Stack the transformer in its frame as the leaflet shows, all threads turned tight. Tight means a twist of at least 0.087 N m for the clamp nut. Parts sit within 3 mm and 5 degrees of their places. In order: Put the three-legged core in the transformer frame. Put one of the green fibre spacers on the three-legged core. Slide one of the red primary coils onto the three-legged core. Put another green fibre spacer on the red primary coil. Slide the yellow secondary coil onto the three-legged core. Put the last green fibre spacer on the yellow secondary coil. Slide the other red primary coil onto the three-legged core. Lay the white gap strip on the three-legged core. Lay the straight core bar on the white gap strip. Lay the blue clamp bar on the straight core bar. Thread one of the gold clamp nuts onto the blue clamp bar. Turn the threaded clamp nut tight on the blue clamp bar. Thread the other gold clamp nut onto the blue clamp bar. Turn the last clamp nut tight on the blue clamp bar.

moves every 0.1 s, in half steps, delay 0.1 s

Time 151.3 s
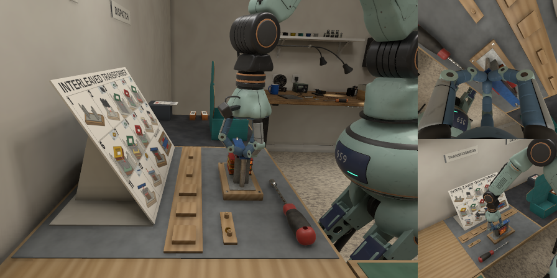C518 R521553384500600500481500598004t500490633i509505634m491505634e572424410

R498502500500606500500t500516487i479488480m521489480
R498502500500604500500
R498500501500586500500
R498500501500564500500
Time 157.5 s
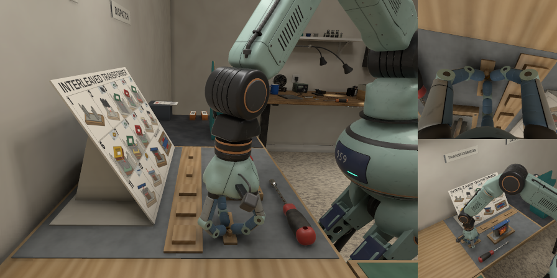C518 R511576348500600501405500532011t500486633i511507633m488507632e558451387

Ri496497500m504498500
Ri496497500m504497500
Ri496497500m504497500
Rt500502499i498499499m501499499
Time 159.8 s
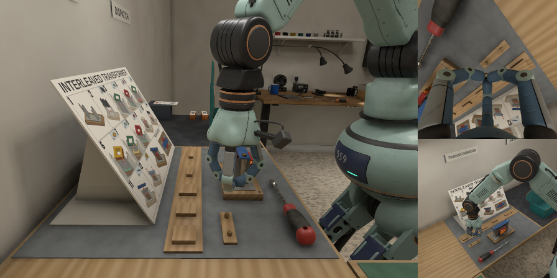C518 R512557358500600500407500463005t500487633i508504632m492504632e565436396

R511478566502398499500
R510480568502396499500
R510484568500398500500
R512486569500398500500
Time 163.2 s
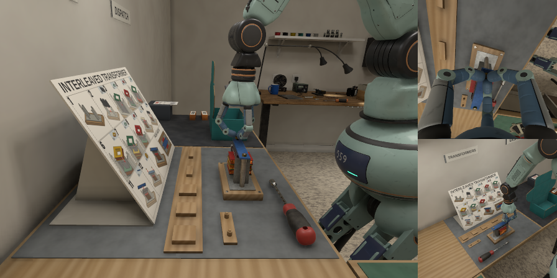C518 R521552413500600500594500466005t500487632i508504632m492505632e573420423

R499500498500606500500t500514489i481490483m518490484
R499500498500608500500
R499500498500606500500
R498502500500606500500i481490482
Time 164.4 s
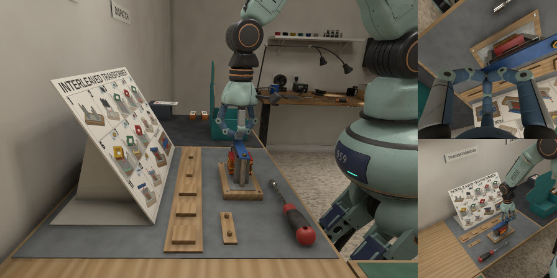C518 R520552412500600500411500454005t500487632i508504633m492505632e573420423

R500502502500608500500
R500502502500610500500
R500502500500608500500
R502502500500606500500
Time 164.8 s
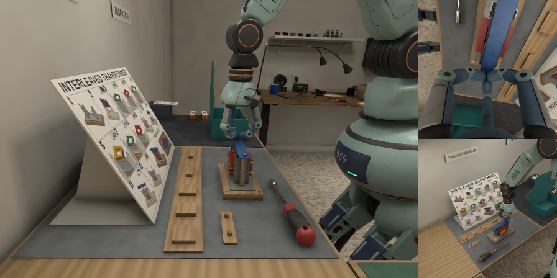C518 R520552413500600500406500533005t500487632i508504633m492505632e572420423

R502502500500608500500
R502502500500610500500
R502502500500608500500
R500502498500606500500
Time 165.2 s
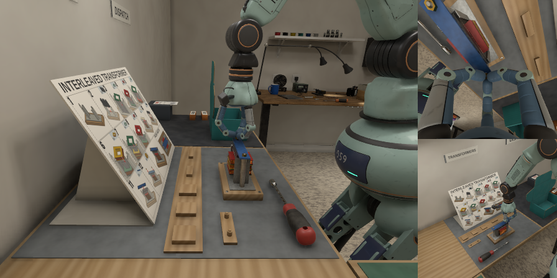C518 R520552413500600500460500592005t500488632i508504633m492505632e573420423

R500502498500608500500
R500502498502608500500
R500502498502608500500
R500502498500604500500
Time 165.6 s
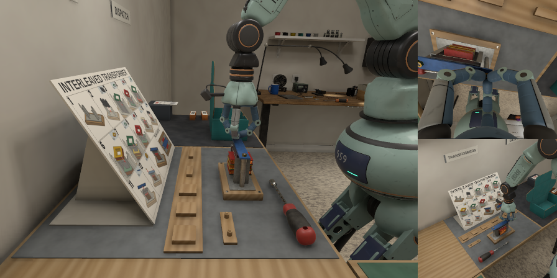C518 R521552413500600500547500588005t500488632i508504633m492505632e573420423

R499502498500588500500
R499502498500566500500
R499502498500536500500
hold
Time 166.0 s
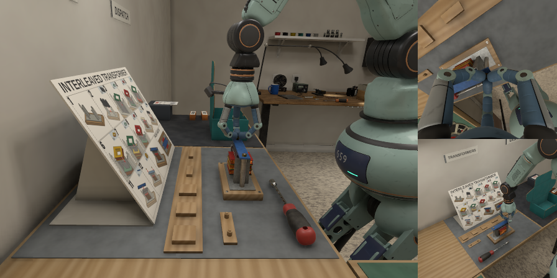C518 R521552413500600500586500550005t500488632i508504633m492505632e573420423

Ri480491482
hold
R500500500500500500500
hold
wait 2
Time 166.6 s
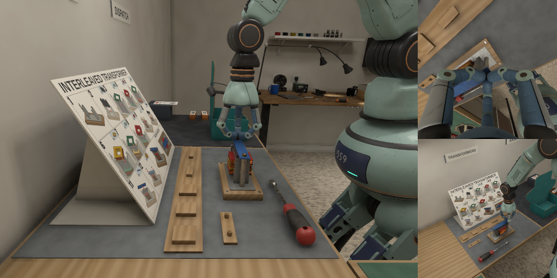C518 R521552413501600500589500545005t500488632i508504633m492505632e573420423

R498500500500498500500t500512491i483492485m516491487
R498502500t500505496i492496494m507496495
R498502500500496502500t500499500i501500500m499500500
R498502500500492500500t500497500i502501500m498501500
R498502500500474500500t500496500i503502500m497502500
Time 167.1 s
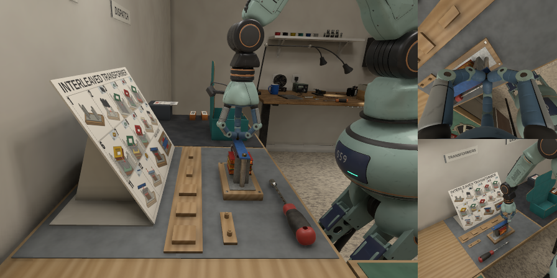C518 R521552413500600500588500547005t500487632i508504633m492505632e573420423

R498500500500452500500t500499500
R500500500500426500500i503502500m497501500
R500500500500406500500
R500500500500398500500
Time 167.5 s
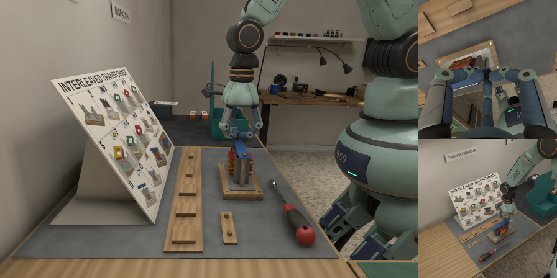C518 R520552413500600500560500580011t500485632i511506632m489507632e573420423

R500500500500394500500
R500500500500394500500
R500500500500394500500
R500500500500394500500
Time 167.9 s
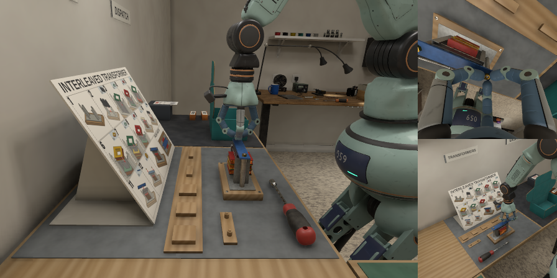C518 R520552413500600500495500600012t500486632i512507633m488507632e573420423

R500500500500396500500
R500500500500394500500
R500500498500394500500
R500500498500396500500
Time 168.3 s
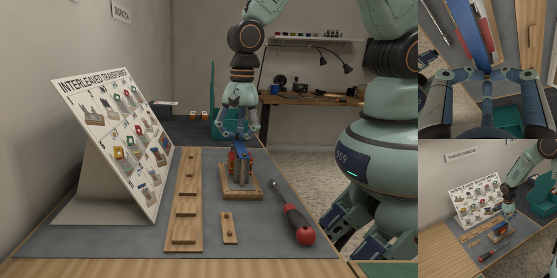C518 R520552413500600500419500558012t500486632i512507633m488507632e573420423

R498500500500394500500
R498500500500392498500
R500500500500394498500
R500500500500394500500
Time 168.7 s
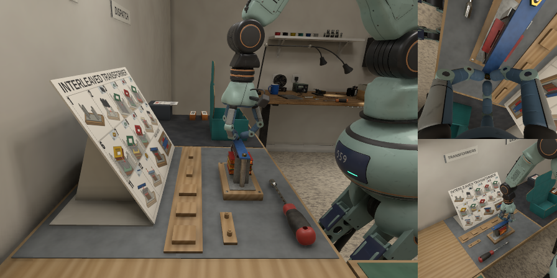C518 R520552413500600500402500482012t500486632i512507633m488507632e573420423

R500500500500394500500
R500500500500396500500
R500500500500394500500
R500500500500394500500
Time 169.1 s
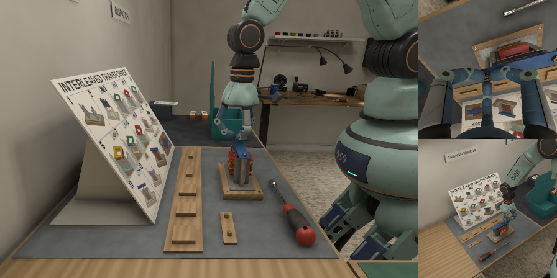C518 R520552413500600500444500417012t500486632i512507633m488507632e573420423

R500500500500394500500
R500500500500394500500
R500500500500394500500
R500500500500394500500
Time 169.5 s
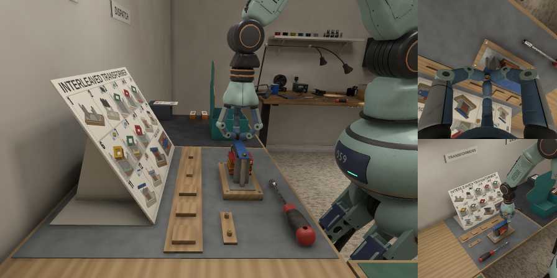C518 R520552413500600500510500401012t500486632i512507633m488507632e573420423

R500500500500396500500
R500500500500414500500
R500500500500436500500
R500500500500464500500
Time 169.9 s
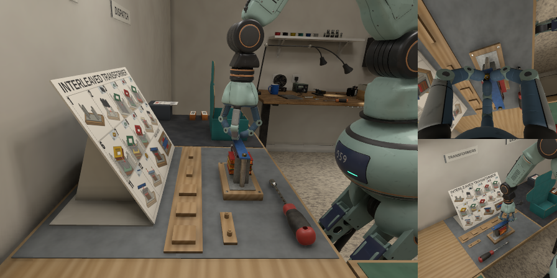C518 R520552413500600499578500438012t500486632i512507633m488507632e573420423

hold
hold
hold
Rt500505500i496498500m504498500
R500500500500502500500
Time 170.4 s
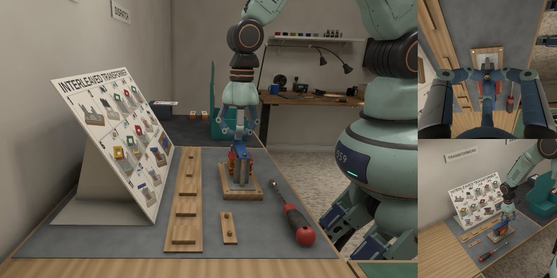C518 R520552413500600499584500446012t500486632i512507633m488507632e573420423

R500500500500504500500t500505500i496497500
R500500500500510500500t500505500i496497500m504498500
R500500500500526500500t500499500i500500499m504498501
R500502500500546500500t500503497i495497496m504498497
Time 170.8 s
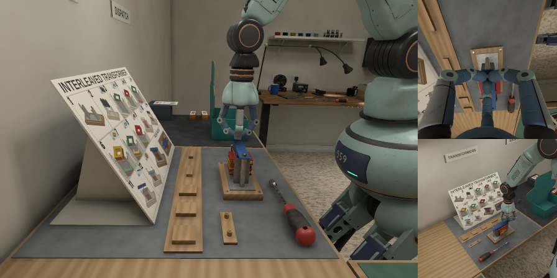C518 R520552413500600499582500443005t500490633i509505633m491505633e573420423

R500504500500574500500t500509492i488493489m511493489
R500502500500596500500t500514489i481489483m517490483
R500502500500606500500t500515488i480488481m519489481
R500502500500608500500i480488482
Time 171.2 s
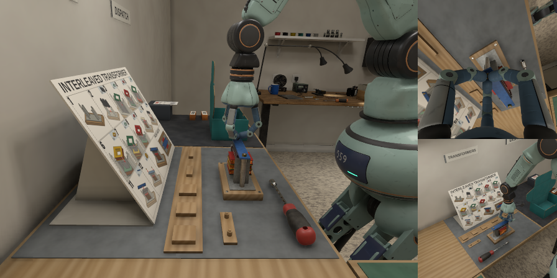C518 R520552413500600500543500410004t500490633i509505633m492505633e573420423

R500502500500606500500
R500502500500604500500t500515489
R500502500500606500500
R500502500500608500500
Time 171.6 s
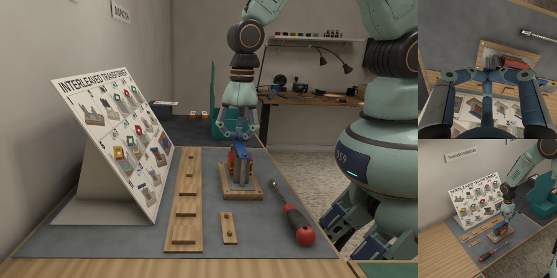C518 R520552413499600500457500410004t500490633i509506633m491505633e573420423

R500502498500608500500
R500502498500608500500
R500502500500606500500
R500502500500606500500
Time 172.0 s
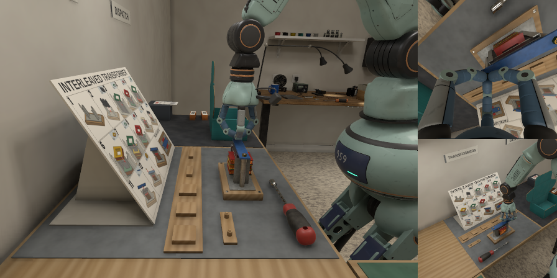C518 R520552413500600501405500469004t500490633i509506633m491505633e573420423

R499502498500608500500
R499502498500608500500
R498502500500608502500
R498502500500606502500
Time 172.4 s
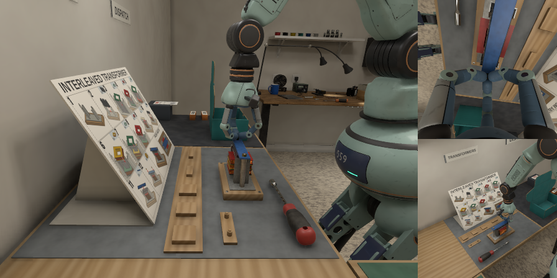C518 R520552413500600500412500547004t500490633i509505633m491505633e573420423

R498502500500606500500
R498502500500608500500
R498502500500608500500
R498502500500606500500
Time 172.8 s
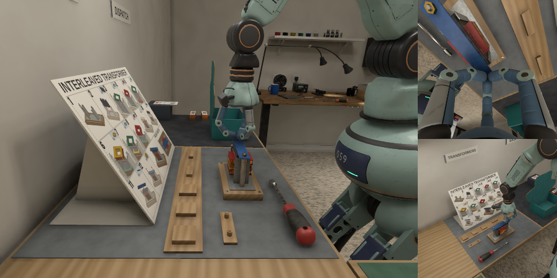C518 R520552413500600500463500593004t500490633i509506633m491505633e573420423

R498502500500606500500
R498502500500606500500
R498502500500606500500
R498502500500602500500i481488482m520489480
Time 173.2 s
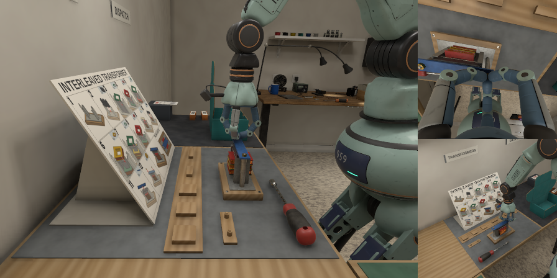C518 R520552413500600500541500591004t500490633i509506633m491505633e573420423

R498502500500588500500
R500502500502566500500
R500502500502536500500
R500502500500512500500
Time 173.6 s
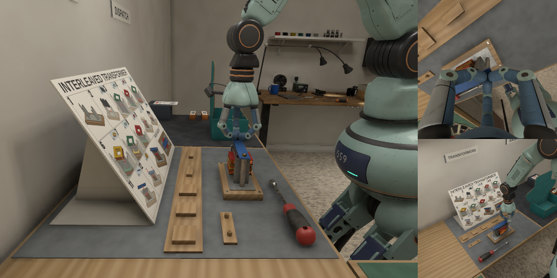C518 R520552413500600500589500545004t500490633i509506633m492505633e573420423

hold
hold
Rt500511492i485490487m516491485
R500502500500496500500t500504498i494496497m506497496
R500502500500494500500t500499500i501500500m499500500
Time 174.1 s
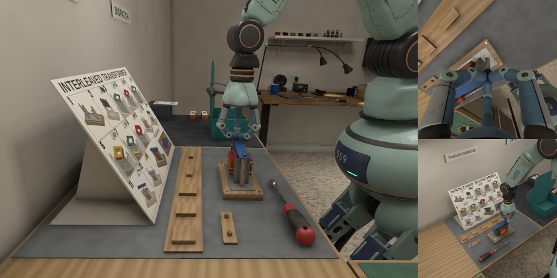C518 R520552413500600500590500543004t500490633i509506633m492505633e573420423

R500502500500490500500t500497500i503502500m497502500
R498502500500474500500t500495500i504502500m496502500
R498500500500452500500t500496500i503502500m496502500
R500500500500426500500t500498500m498501500
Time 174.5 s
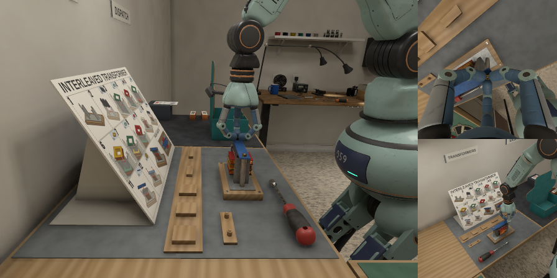C518 R520552413500600500583500556011t500486633i512507633m489506633e573420423

R500500500500404500500
R500500500500396500500
R500500500500394500500
R500500500500392500500
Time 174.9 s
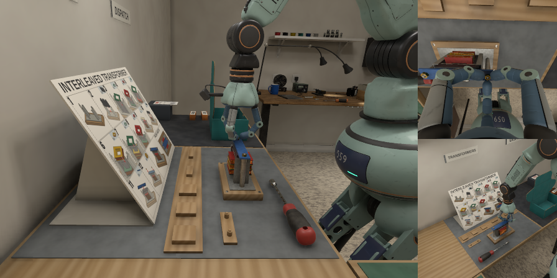C518 R520552413500600500527500596013t500485633i512508633m487507633e573420423

R500500500500394498500
R500500500500394498500
R500500500500394500500
R500500500500394500500
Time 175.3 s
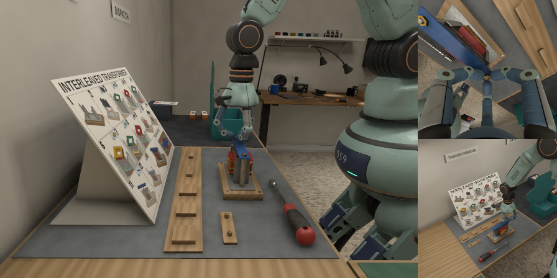C518 R520552413500600500450500586013t500485633i513508633m487507633e572420423

R500500500500394500500
R500500500500394500500
R500500500500392500500
R500500500500392500500
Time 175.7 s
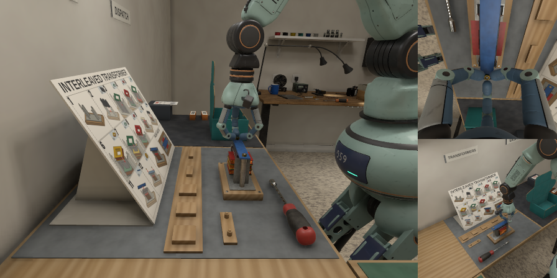C518 R520552413500600500403500524013t500485633i513508633m487507633e573420423

R500500500500396500500
R500500500500394498500
R500500500500392498500
R500500500500394500500
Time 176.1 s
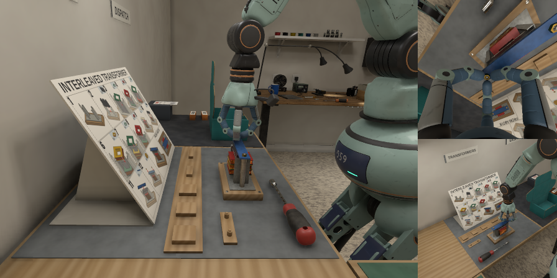C518 R520552413500600500415500447013t500485633i513508633m487507633e573420423

R500500500500394500500
R500500500500394500500
R500500500500394500500
R500500500500394500500
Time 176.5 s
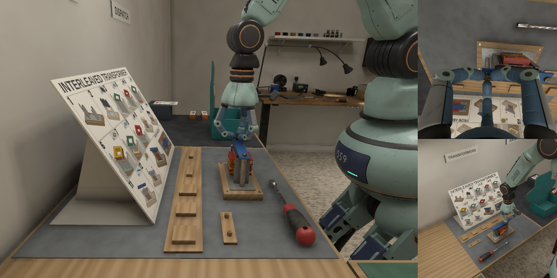C518 R520552413500600500469500405013t500485633i513508633m487507633e573420423

R500500500500394500500
R500500502500394500500
R500500502500398500500
R500500500500414500500
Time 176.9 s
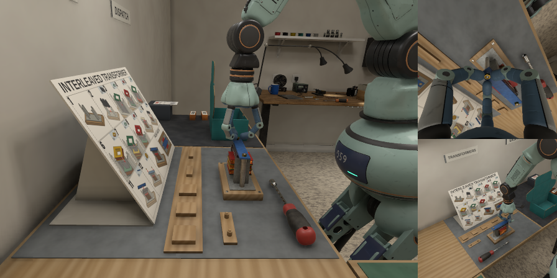C518 R520552413500600500554500416013t500485633i513508633m487507633e573420423

R500500500500434500500
R500500500500464500500
R500500500500488500500
hold
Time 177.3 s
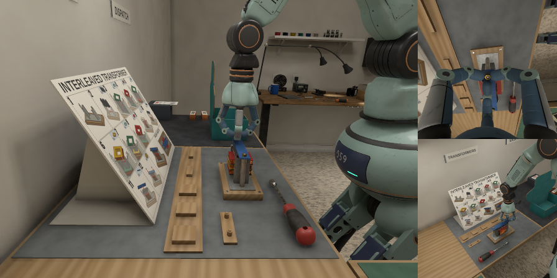C518 R520552413500600500583500444013t500485633i513508633m487507633e573420423

Ri500499500
Rt500505500i496497500m505498500
R500500500500502500500
R500500500500504500500t500505500i495497500m505497500
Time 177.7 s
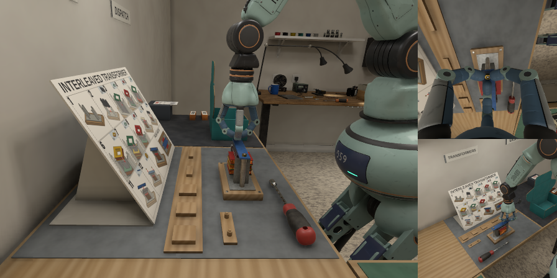C518 R520552413500600500583500444009t500488633i511506633m489506633e573420423

R500500500500504500500t500505500i497499500m505497500
R500500500500508500500t500500499i498499499m501499499
R500502500500526500500t500503497i494497495m506497495
R500504500500546500500
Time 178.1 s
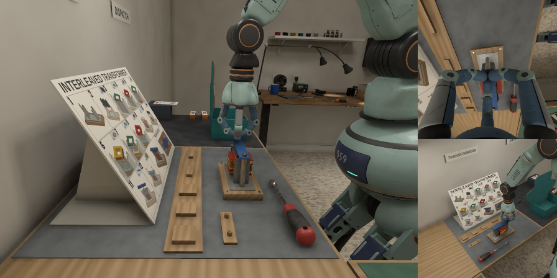C518 R520552413500600500579500439005t500490633i509505634m492505634e573420423

R500502500500572500500t500504497
R500502500500596500500m506496495
R500502500500604500500t500505497i493496495m507496495
R500502500500606500500t500505496i492496494m508496494
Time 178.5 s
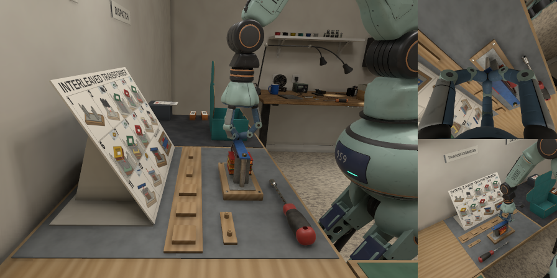C518 R520552413500600500522500402004t500490633i509505633m491505633e573420423

R500502500500604500500t500506496i491495494
R500502500500606500500i491495493m509495493
R500502500500606500500t500507495i490494492m510494492
R500502498500606500500
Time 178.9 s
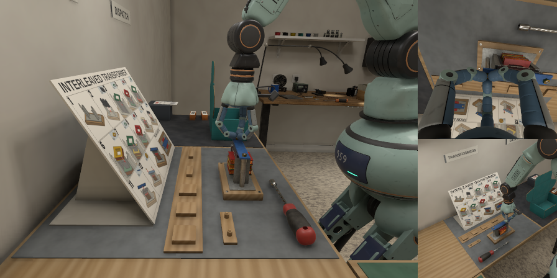C518 R520552413499600500446500416004t500490633i509505633m491505633e573420423

R500502498500606500500t500508494i489494491m511494491
R500502498500606500500t500509494i488493491m512493490
R500502498500606500500
R498502500500606500500t500510493i487492489m513493489
